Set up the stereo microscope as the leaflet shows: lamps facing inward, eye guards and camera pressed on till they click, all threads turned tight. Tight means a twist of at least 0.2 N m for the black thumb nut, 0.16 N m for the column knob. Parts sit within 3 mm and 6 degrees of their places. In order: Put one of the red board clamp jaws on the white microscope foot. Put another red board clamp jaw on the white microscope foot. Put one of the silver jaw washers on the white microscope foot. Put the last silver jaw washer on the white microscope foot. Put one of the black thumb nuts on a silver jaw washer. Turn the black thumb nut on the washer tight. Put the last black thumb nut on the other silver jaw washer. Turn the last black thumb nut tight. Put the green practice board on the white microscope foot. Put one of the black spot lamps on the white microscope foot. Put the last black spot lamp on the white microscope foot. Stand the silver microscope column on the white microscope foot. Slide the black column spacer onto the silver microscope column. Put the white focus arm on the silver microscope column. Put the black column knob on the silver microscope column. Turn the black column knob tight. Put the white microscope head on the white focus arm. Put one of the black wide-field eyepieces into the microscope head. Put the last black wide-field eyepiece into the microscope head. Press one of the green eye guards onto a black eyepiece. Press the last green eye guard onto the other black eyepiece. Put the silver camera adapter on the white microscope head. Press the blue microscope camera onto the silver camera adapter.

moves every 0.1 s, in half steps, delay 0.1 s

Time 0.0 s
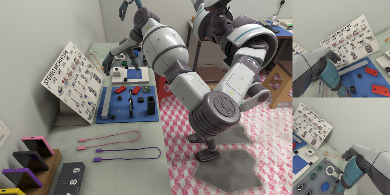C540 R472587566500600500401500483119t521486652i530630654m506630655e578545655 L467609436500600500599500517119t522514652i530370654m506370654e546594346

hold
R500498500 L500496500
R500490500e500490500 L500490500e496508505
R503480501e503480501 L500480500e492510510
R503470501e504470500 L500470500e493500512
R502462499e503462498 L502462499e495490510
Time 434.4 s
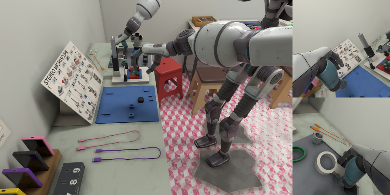C540 R442658581499598517400499497038t521529653i534589655m509585655e546536625 L491610441459591509589542483047t521476653i534408655m509408654e593534337

Ri500493499m500499499
Ri500493499
Ri500493499
hold
Rt501511498i499495498m499494498
Rt502524494i498489496m499489496
Rt503532490i497484495m499485494
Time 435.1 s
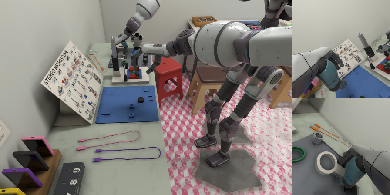C540 R442658581499598517400499497031t521531653i534582654m509582654e546536625 L491610441459591509589542483047t521476653i534408655m509408654e593534337

hold
R503500501t503530491i498483495m499484494
R503494501
R502484499
R501466490500490500500
R503448479500480500500
R510436463500472500500
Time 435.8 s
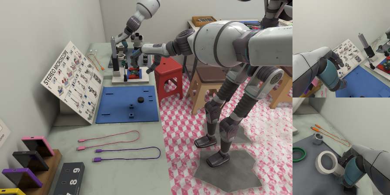C540 R443656581498599517400499494030t521531653i534581654m509582654e547535627 L491610441459591509589542483047t521476653i534408655m509408654e593534337

R511428450500468500500
R512426445502464499500
R512428445502462499500e512472511
R513432442500462500500e507472507
R513432442499464498500e510484508
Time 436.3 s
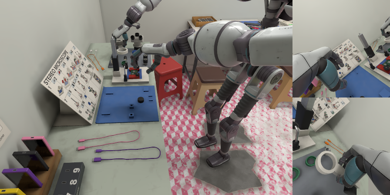C540 R445638568493598517406499465030t521531653i534581654m509582654e552529631 L491610441459591509589542483047t521476653i534408655m509408654e593534337

R514430441499464498500e509492506
R514430441500462500500
R513434439500462500500
R512434438499464498500
R511434436499464498500
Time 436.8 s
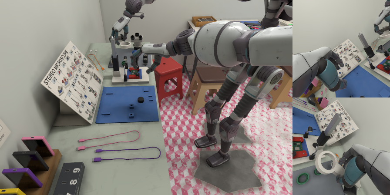C540 R449621553488598513424499435030t521531653i534581654m509582654e554525632 L491610442459591509589542483047t521476653i534408655m509408654e593534337

R512434438500462500500
R512434438500462500500
R514434436500464500500
R514436436500464500500e474480478
R514436436499462498500
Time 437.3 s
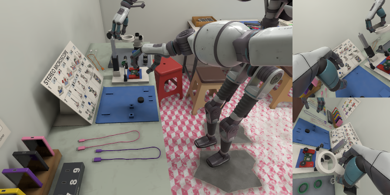C540 R452605536484598508449499414030t521531653i534581654m509582654e551522630 L491610441459591509589542483047t521476653i534408655m509408654e593534337

R513438435501462497500
R512438433502464499500
R512442430500464500500
R515446431500464500500e465484463
R514458436500466500500e464486462
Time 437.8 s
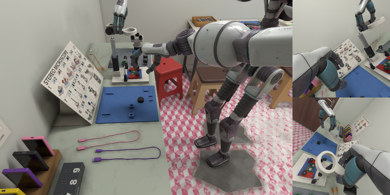C540 R455590519482598503481500402030t521531653i534581654m509582654e543518623 L491610441459591509589542483047t521476653i534408655m509408654e593534337

R511468443500472500500e468488466
R510492460499480498500e476498473
R505502475500486500500e484500482 L500498500498500501500
R504508488500490500500e490502488
R503508493
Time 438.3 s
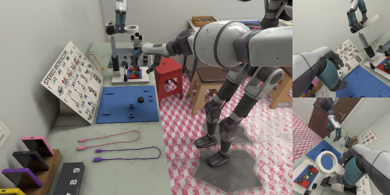C540 R458584506483598499504500400030t521531653i534581654m509582654e536516615 L491609441459591508589542483047t521476653i534408655m509408654e593534337

Rt502530491i498485496
hold
hold
hold
hold
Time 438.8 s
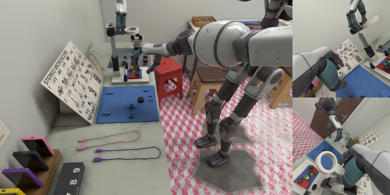C540 R458585505483599498506500400030t521531653i534581654m509582654e535516614 L491610441459591508589542483047t521476653i534408655m509408654e593534338

hold
R503502501499500506500
R504508500498500511500
R504508500
R502504499499500506500
R502508499
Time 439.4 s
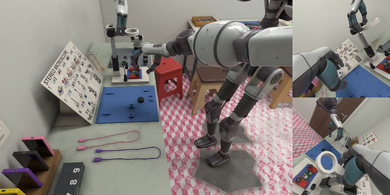C540 R458587505479598498506499400030t521531653i534581654m509582654e537517616 L491610441459591508589542483047t521476653i534408655m509408654e593534338

R502514499
R502518499
R502516499
R501518502
R500516500
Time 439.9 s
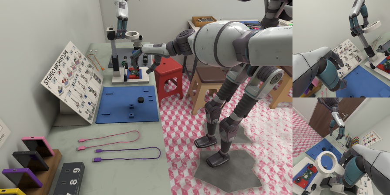C540 R458592505478597497506499400030t521531653i534581654m509582654e536519616 L491610441459591508589542483047t521476653i534408655m509408654e593534338

R500508500
hold
hold
hold
hold
R503524501e496502498
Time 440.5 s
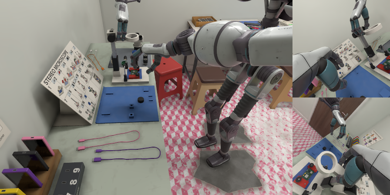C540 R458594505478597497506499400030t521531653i534581654m509582654e536520616 L491610441459591508589542483047t521476653i534408655m509408654e593534338

R502552499e494510494
R503568501e493520493
R498558501e494520494
R501562502e493522493
R503564501e492524491
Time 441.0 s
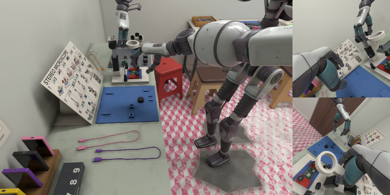C540 R458606505478597497506499400030t521531653i534581654m509582654e535523614 L491609441459591508589542483047t521476653i534408655m509408654e593534337

R499550498e495518492
R503546501e492516491
R503534501
R500518500
R500502500
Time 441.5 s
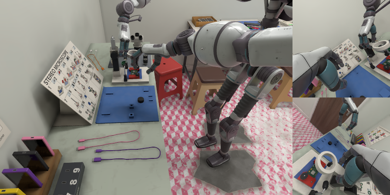C540 R459622505478598498506499400030t521531653i534581654m509582654e533528612 L491610441459591508589542483047t521476653i534408655m509408654e593535337

hold
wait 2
R500500500t501523494i498489497m500488495
Rt500508498i499496499m500496498
Rt500499500i500501500m500501500
hold
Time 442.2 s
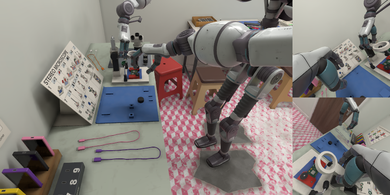C540 R458622505478597497506499400031t521530653i534582655m509582654e533529612 L491610441459591508589542483047t521476653i534408655m509408654e593535337

Ri500501500m500501500
Rt500500499
Rt500498500i500503500m500503500
Rt500494500i500508500m500507500
R500498500i500508500m500508500
Rt500497500i500505500m500505500
Ri500501500m500501500
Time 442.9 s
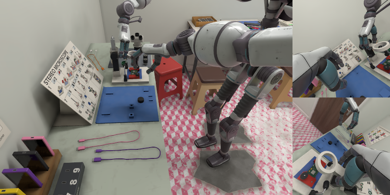C540 R458622505477597497506499400045t521524653i534590655m509590654e533529612 L491610441459591508589542483047t521476653i534408655m509408654e593535337

Rt500501501
R503490501
R506472501
R508458502
R512452500
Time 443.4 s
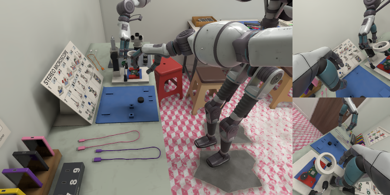C540 R459617505477597497506499400046t521525654i534591655m509591654e534527614 L491610441459591508589542483047t521476653i534408655m509408654e593535337

R512454500e509478511
R510456501
R507464500
hold
hold
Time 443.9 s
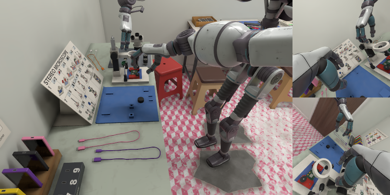C540 R462607505477597497506499400046t521525654i534591655m509591654e536523616 L491610441459591508589542483047t521476653i534408655m509408654e593535337

hold
hold
R510502475501496497500t500501500i500498500m500499500 L498470501498492494500e487464509
R522508448501492494500 L498440501497484488500e475432516
R527524423501488494500 L495408503497478481500e468404525
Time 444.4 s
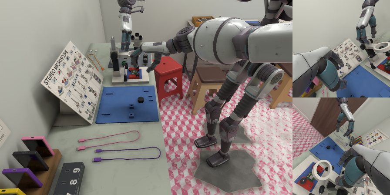C540 R463608502479598497508499400045t521525654i534590655m509591654e535523615 L491606441461592506591540486047t521476653i534408655m509408654e592533338

R534548412502484492500 L496400505498474475500e466396532
R534554405502484492500 L495386503498470475500e468390535
R535556406502484492500 L495384503500468474500e473394539
R536558408502484492500 L496384500502468473500e478402540
R535556409502484492500 L497384502503470475500e484406541
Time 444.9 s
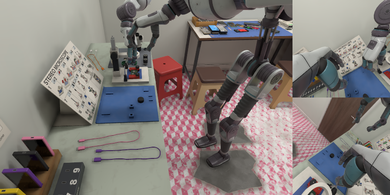C540 R472621478487599497522500402044t521525654i534590655m509590654e523527598 L491579441480598499598520510047t521476653i534408655m509408654e585507345

R535562409502484492500 L498400504502474477500
R533564410502484492500e465542411 L497414502501478480500
R531566411502484492500e470542408 L496436500502484485500
R531566414503486493500e475546409 L496458498502488489500
R528562425503488493500e481546418 L499478498501492494500
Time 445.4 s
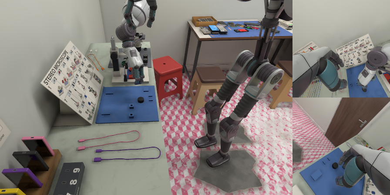C540 R482639452496600498537500407044t521525654i534589655m509590654e512540569 L491556442499600500595501531047t521476653i534408655m509408654e582488354

R525554439502488496500e488542429 L499490498501494497500
R515540457501490497500e493532448
R509530473501494497500
R506526487
R502514492500498500500 L501498502
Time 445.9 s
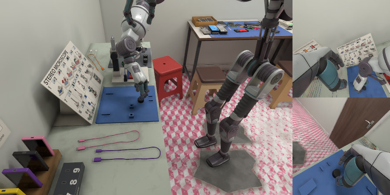C540 R486650442500600500544500410044t521525654i534589655m509590654e510547557 L491555441500600500594500533047t521476653i534408655m509408654e581488355

hold
R502502499
hold
hold
R500518500
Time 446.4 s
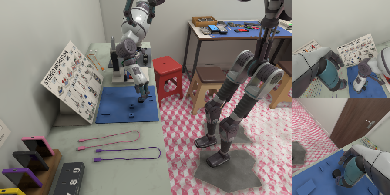C540 R486651441500600500545500410044t521525654i534589655m509590654e510549556 L491555441500600500594500533047t521476653i534408655m509408654e581488355

R500534500
R503542501
R498536501e504518491
R498522501
L500500500
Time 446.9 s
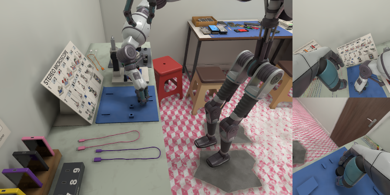C540 R486659441500600500545500411044t521525654i534589655m509590654e511554554 L491555441500600500594500533047t521476653i534408655m509408654e582488355

hold
R502502499t501501499
Rt501503499i500498500m500498500
Rt501506500i500495500m500495500
Rt500504500i500495500
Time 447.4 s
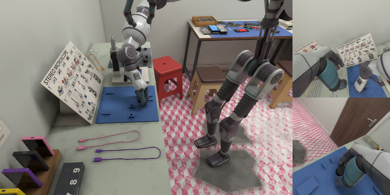C540 R486659441500600500545500411041t521527653i534589655m509589654e511554554 L491555442500600500594500533047t521476653i534408655m509408654e582488355

Rt500504500i500494500m500495500
Rt500504500i500494500m500495500
Ri500494500m500495500
Rt500504500i500493500m500495500
Rt500499500i499493500m500501500
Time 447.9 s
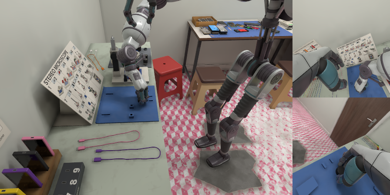C540 R486659441500600500545500410030t521531653i534582655m509582655e511554554 L491555442500600500594500533047t521476653i534408655m509408654e582488355

Rt500505499i499497499m500498499
Rt501513497i499494498m500495498
Rt502520495i499492497m500492497
Rt502519495i499490497m499492497
Rt502519495i498488497m499491497
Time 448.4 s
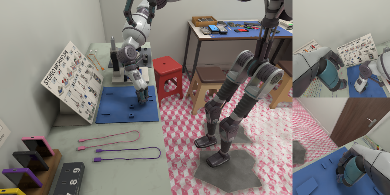C540 R486659441500600500545500410026t521534653i534580655m509581654e511554554 L491555442500600500594500533047t521476653i534408655m509408654e582488355

R498494501
R498484504m500491497
R492466510500502500500
R485450521500506500500
R476432537500508500500e499452543
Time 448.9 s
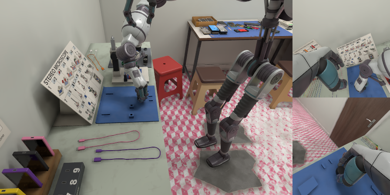C540 R485654442500600500544500410026t521534653i534580655m509580654e510552555 L491555441500600500594500533047t521476653i534408655m509408654e582488355

R469422548500510500500e500444552
R465418556500510500500e505446556
R464422559502510499500
R461420558502510499500
R461424558502510499500e513460554
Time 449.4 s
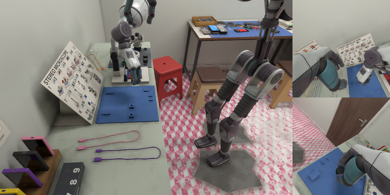C540 R477633456499600500535500406026t521534653i534580655m509580654e511539569 L491555442500600500594500533047t521476653i534408655m509408654e582488355

R461424558499510498500e513458551
R461422558499510498500
R461424561500512500500
R461426561502512499500
R459426562502510499500e519466540
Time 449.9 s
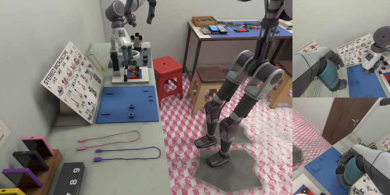C540 R467613472499600500525500403026t521534653i534580655m509580654e516529584 L491555441500600500594500533047t521476653i534408655m509408654e582488355

R459426562502510499500e518464536
R457430563500510500500e518468536
R458432565500510500500e519474533
R457434566502510499500e520476532
R455432567500512500500e517476527
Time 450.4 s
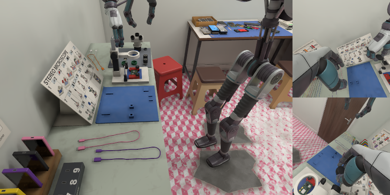C540 R456594489500600500516500401026t521534653i534580655m509580654e521521594 L491555441500600500594500533047t521476653i534408655m509408654e581488355

R461450561502510499500e514484522
R463464554503508501500e511490517
R473484539e506496510
R481500529500504500500e504500507
R489510516
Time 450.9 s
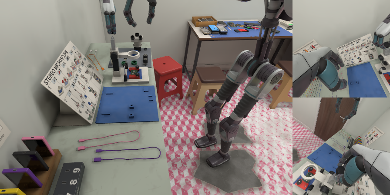C540 R447584503499600500510500400026t521534653i534580655m509580654e525517600 L491555442500600500594500533047t521476653i534408655m509408654e582488355

R494508509
hold
hold
R500498500501502502500
hold
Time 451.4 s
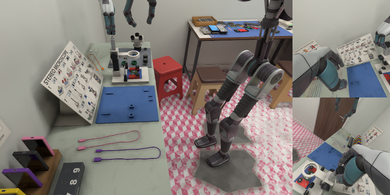C540 R446586504499600500508500400026t521534653i534580655m509580654e525518600 L491555441500600500594500533047t521476653i534408655m509408654e582488355

R500500500500500500500
hold
hold
R499508498501500497500
R499514498501500494500
